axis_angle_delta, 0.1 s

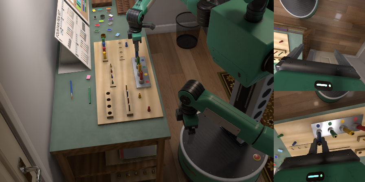R 355 -477 126, 0 0 -100, 42 91 0, 15. L 531 178 244, 0 0 -100, 42 91 0, 110. Base. Camera 1037 690 1230, -34 -59 -73, -85 53 -4

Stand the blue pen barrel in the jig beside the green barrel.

right position: 0.0 0.0 -0.2; gripper: 0.9
base: 0.0 0.0 0.0
